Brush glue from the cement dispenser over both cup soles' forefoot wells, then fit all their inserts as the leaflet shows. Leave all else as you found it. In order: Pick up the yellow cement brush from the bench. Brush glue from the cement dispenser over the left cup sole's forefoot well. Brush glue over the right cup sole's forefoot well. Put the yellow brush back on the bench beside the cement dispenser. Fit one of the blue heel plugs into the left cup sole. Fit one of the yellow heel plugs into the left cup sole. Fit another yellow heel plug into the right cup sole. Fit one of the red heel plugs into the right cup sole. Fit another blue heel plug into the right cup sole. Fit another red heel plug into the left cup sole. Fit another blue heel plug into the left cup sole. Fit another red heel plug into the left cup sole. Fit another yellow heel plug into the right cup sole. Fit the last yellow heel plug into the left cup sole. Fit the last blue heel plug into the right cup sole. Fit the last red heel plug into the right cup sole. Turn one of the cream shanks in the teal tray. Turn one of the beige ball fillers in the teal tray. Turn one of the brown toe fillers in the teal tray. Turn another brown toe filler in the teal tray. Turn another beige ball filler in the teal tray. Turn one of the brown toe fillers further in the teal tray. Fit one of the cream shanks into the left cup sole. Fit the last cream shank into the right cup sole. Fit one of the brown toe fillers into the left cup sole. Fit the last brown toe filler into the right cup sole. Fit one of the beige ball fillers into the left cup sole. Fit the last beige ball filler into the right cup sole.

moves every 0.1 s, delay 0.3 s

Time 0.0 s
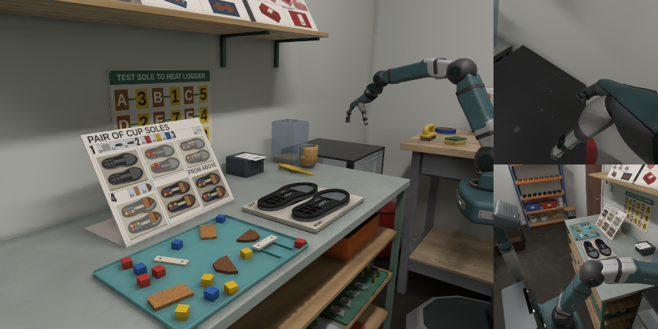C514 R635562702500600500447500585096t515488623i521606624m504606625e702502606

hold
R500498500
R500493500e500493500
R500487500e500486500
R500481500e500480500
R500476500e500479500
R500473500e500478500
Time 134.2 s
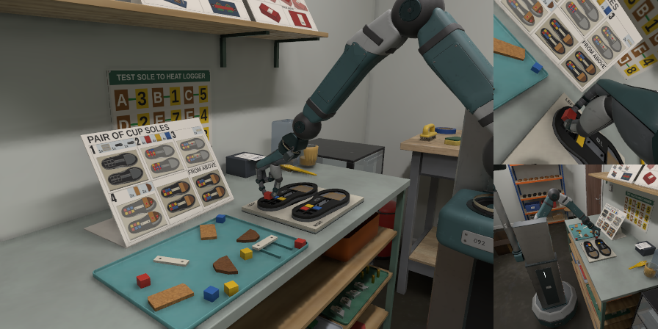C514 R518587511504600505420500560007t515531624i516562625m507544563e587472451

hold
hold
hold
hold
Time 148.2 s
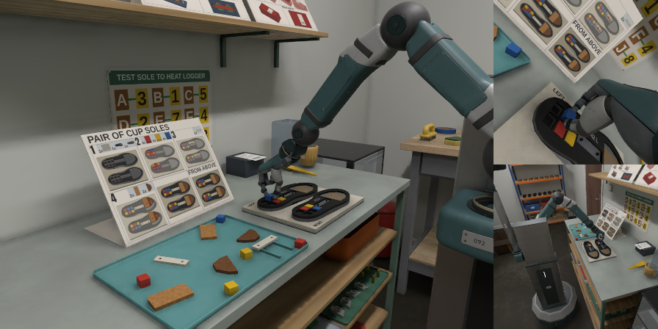C514 R519593521504600506423499563007t516531624i516563626m507545563e585478459

R497481496500499500500i500503500
R485483478502493499500i500502500m500499505
R473491458504485499500m500498507
R465498446505481498500m499498508
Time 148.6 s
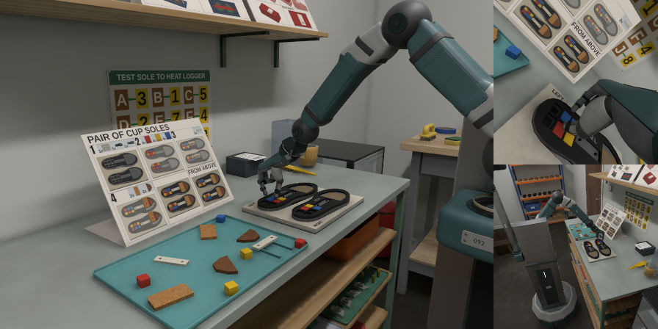C514 R519591521504600506422499563014t516526624i516567626m507545563e586477458

R462500441505479498500t499499500i499501500m499500506
R461501440506479498500t500499500m500501504
R461502439506479499500m500500502
R461502438506479499500m500500502
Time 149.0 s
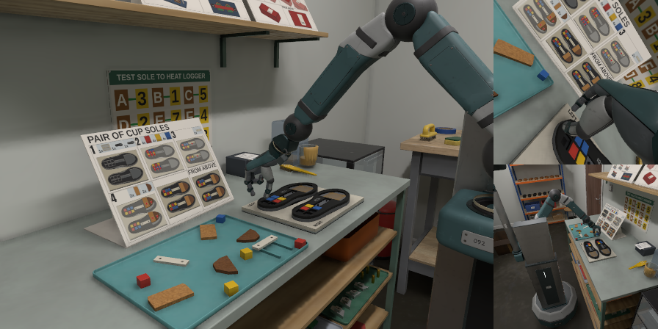C514 R506587501504599514409498541015t515525624i516568626m506543571e583474449

R460502437506479499500
R460502437506479500500m500501501
R461502437506479500500
R462502437506480500500
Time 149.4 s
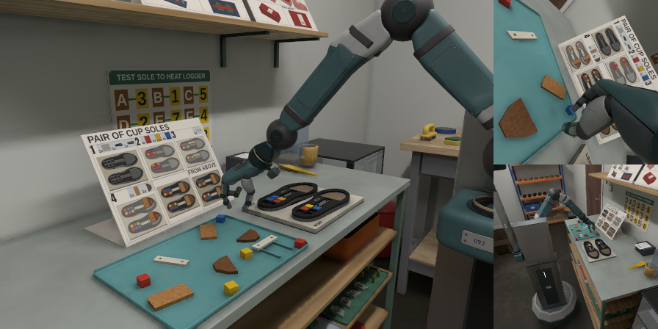C514 R492588480501597523401497515016t515525624i515569626m506543574e578474442

R462501438506480501500
R461501438506481502500
R461502438506481502500t500499500
R462502437506481502500
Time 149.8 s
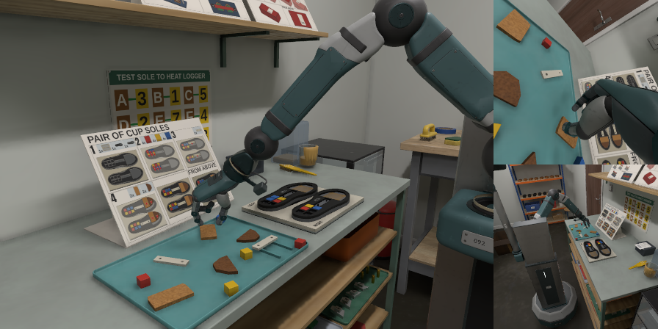C514 R476588455493595531401498485016t515525624i515569626m506544574e571477433

R463502438506482502500
R466502443506484502500
R470502451505486502500
R480506466503491502500
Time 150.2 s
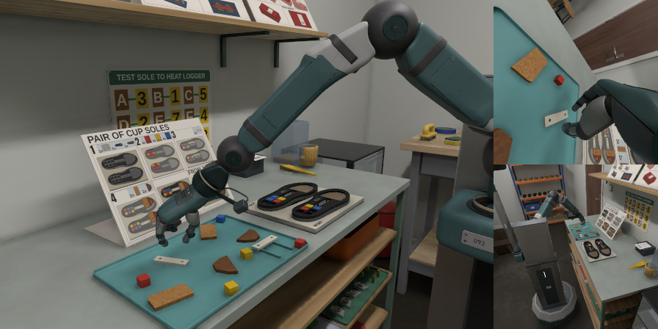C514 R460589430482591536409499459017t515524624i515569626m506544574e563483423

R490510482501496501500
R497508493
R499504497
hold
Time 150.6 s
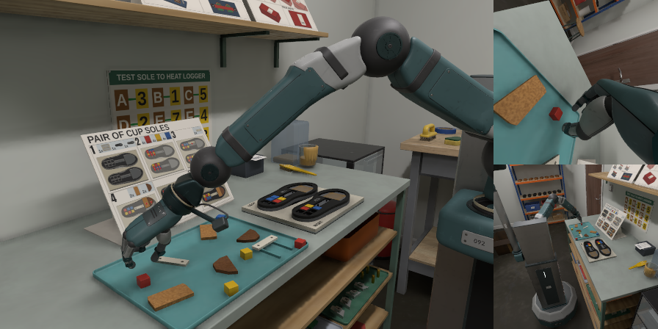C514 R449591414474589539417500444017t515524624i515569626m506544574e557491415

hold
hold
hold
hold
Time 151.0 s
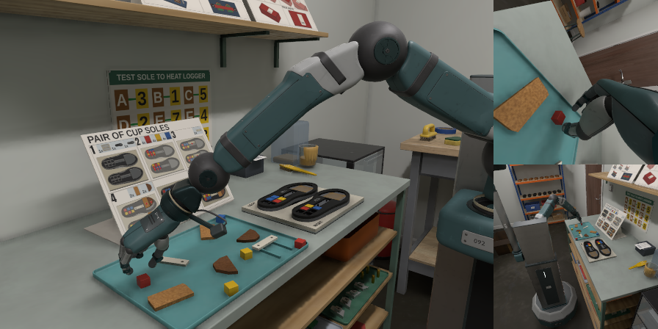C514 R449593413474589538417500444017t515524624i515569626m506544574e556493415

R501505502501499501500
R502512503502498501500
R501516503
R500515501t500504500i500494499
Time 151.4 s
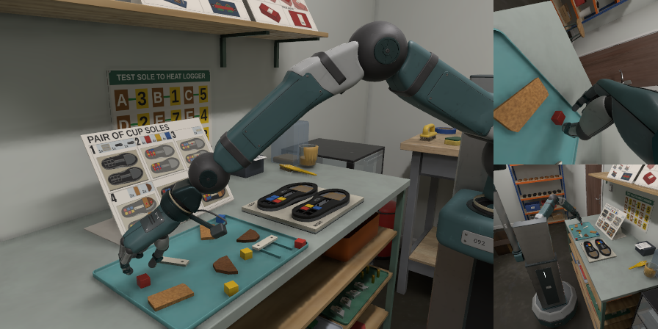C514 R449593413474589538417500444017t515524624i515569626m506544574e556493415

R500509500
Rt500504500i500494500
Rt500504500
hold
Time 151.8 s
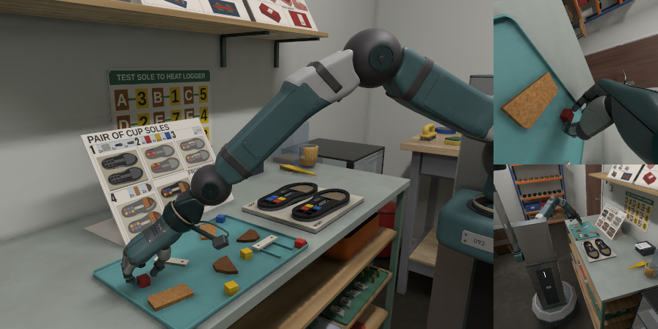C514 R449599414473588540418500443014t515526624i515566625m506544574e554495415

R500501500i501497499
Rt500506498i501492497m500500498
Rt501510497i502488496m500500497
R500500500499501500500t501511497m500500497
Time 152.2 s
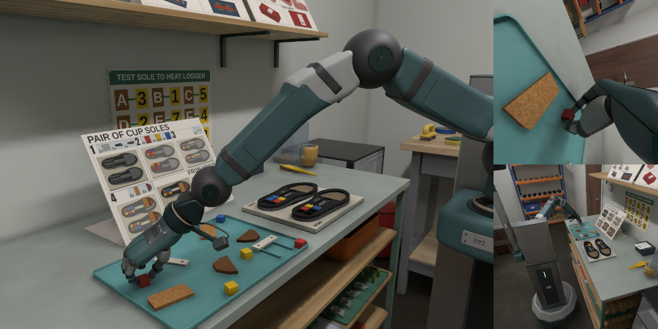C514 R449599414473588540418500443009t515529624i515563626m506544574e554496415

R499500501496505498500m500500497
R499500501491510495500m500500497
R498500502486516492500m500500497
R497499503482521492500m500500497
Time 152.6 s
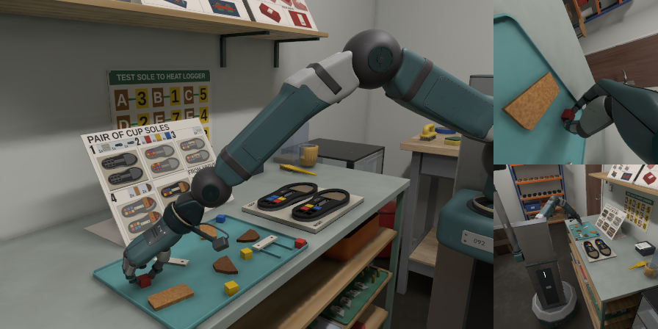C514 R449599414473588539417500444008t515530624i516561625m506544571e554496415

R498500503481524493500
R498500503481525495500m500500497
R499501503484521496500
R500500502489516498500t502508498i501493498
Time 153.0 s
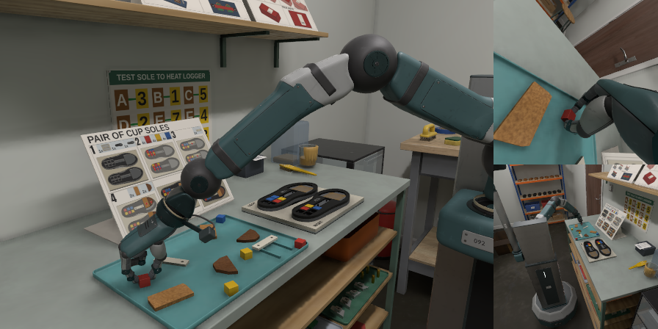C514 R449599414491597524406499467007t515530624i516561625m507544568e553498416

R500501501494509499500t500503499i500498499m500500501
Rt500499500i500501500
R500501500t500497500i500503500
Rt500496500i500504500m500500501
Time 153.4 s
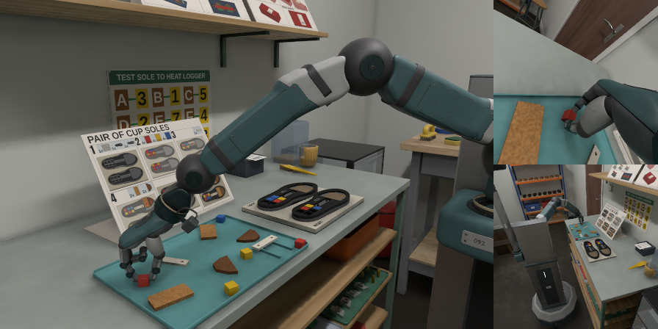C514 R449599414500600504400500494008t514530624i516561625m507544566e552499417

Ri500503500
Ri500503500m500500502
Rt501499500i500502500m500499503
Ri500502500m500499505
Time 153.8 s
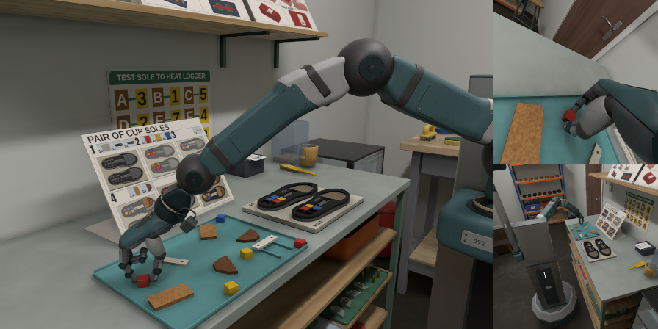C514 R449599414500600504400500495013t514526624i516565625m507544567e552499418

R500499499m500500505
R500499498t500504501i499498501
R500499498500500500500
Rt500504500i500496500m499500501
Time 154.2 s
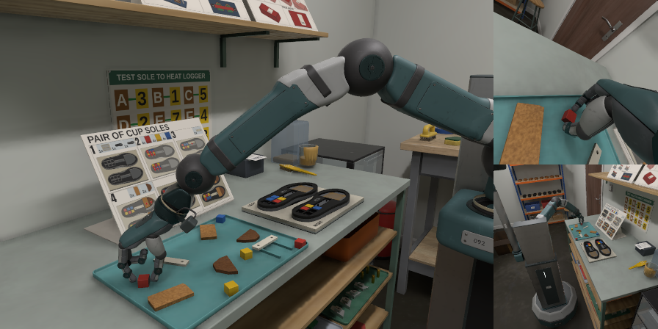C514 R449599414500600504400500495015t515525624i516567625m507543571e552499418

hold
Rt501506498i501493498m500500499
Rt500501500i500498500m500500501
Rt500505499i500494499m500500499
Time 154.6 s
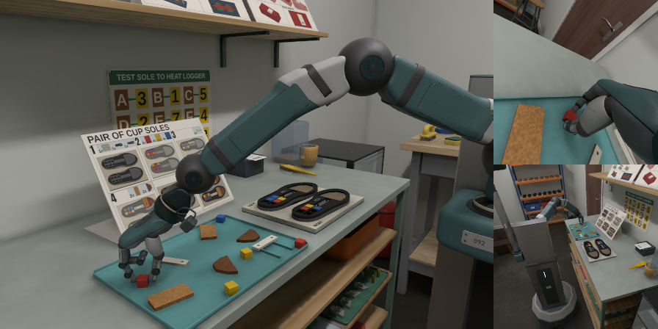C514 R449599414500600504400500495010t515529624i515565625m506544574e552499417

Rt500509498i501490498m500500497
Rt501511497i502489497
Rt501512497i502489497m500500497
R500498500t501512497m500500497
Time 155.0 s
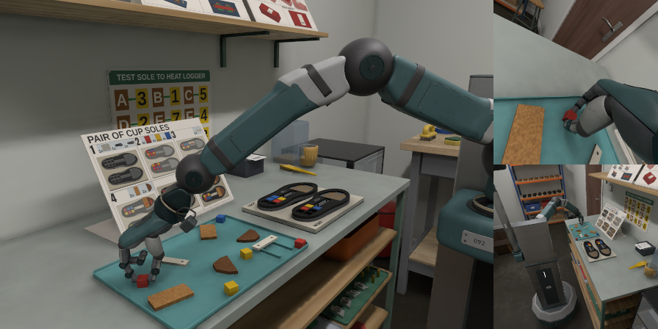C514 R449599414500600504400500495008t515530624i515563625m506543573e552499417

R501490500m500500497
R502480502m500500497
R508471511500502500500
R515470524500504500500m500500497
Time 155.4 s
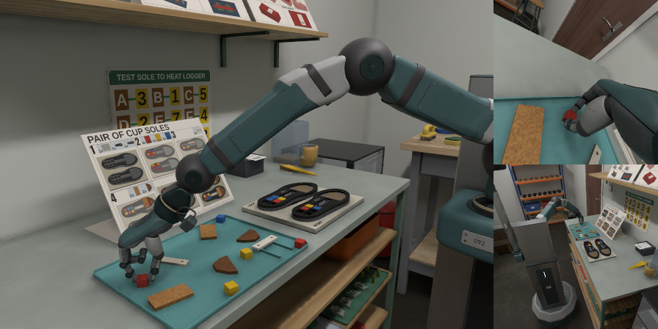C514 R449598414500600504400500495007t515531624i516562625m506544569e552499417

R525479540500507500500
R533492552500509500500
R536499557500510500500m500501498
R537501559500511499500
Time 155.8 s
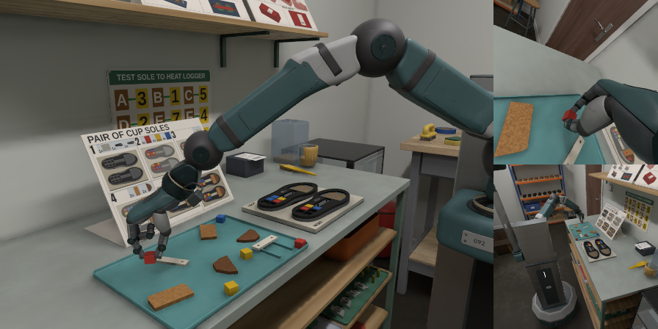C514 R453587420499600504400499499006t515531624i516562625m506544566e557491419

R537501560500511499500
R537500560500511499500
R537500560500512500500
R537500561500512500500
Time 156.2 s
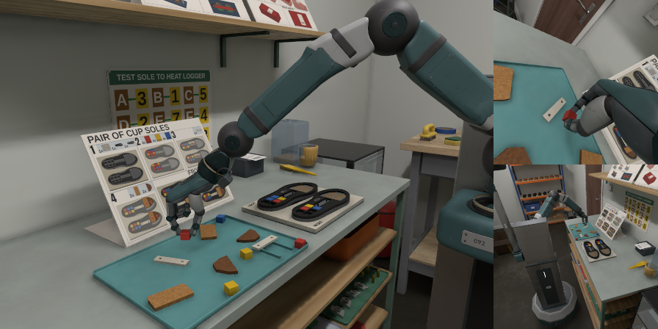C514 R468586444500600503401500514007t515531624i516562625m506545564e565481428

R538501561500512499500
R538501561500513499500
R538500561500513500500
R538500562501513500500
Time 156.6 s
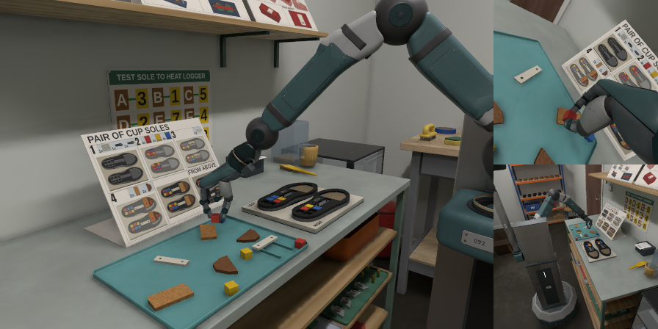C514 R483587468500600503405499531007t515531624i516562625m506545564e573476436

R538500561501513500500
R538501560500513499500
R536500556500512499500
R531501549500511500500
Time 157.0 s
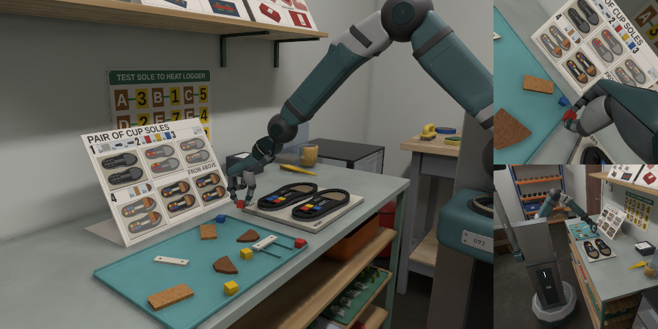C514 R499587492501600503412499548007t515531624i516562625m506545564e579474445

R521506533501507500500
R511510518501503500500
R505508507
hold
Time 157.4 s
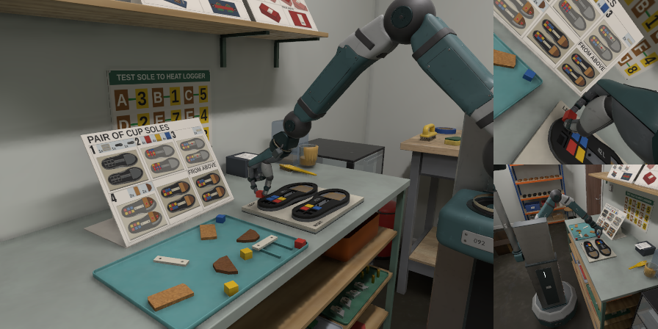C514 R512587513502600502422500562007t515531624i516562625m506545564e584475453

hold
hold
hold
hold
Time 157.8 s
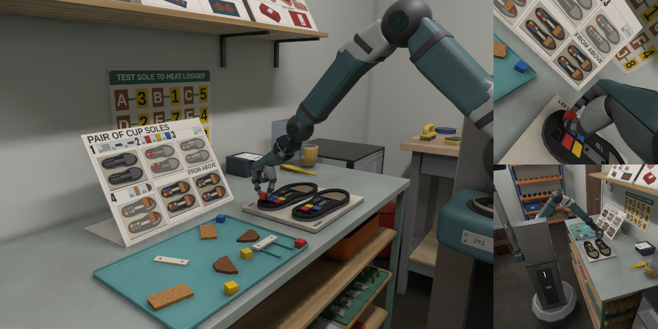C514 R514590516502600503423500563007t515531624i516562625m506545564e584476456

hold
R501501500499502501500
R501502500498504502500
R502502500498504503500
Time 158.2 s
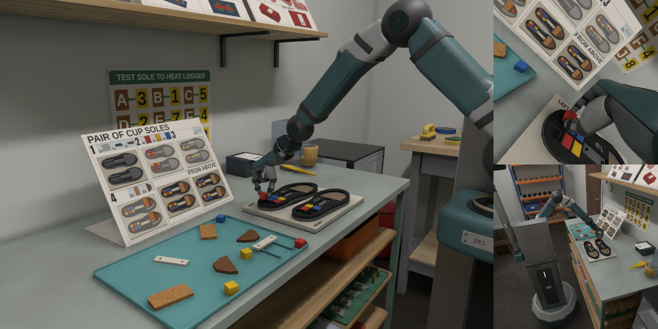C514 R514590516502600503423500563007t515531624i516562625m506545564e584476456

R502502500499504503500
R502503499
R501504499
R500506500
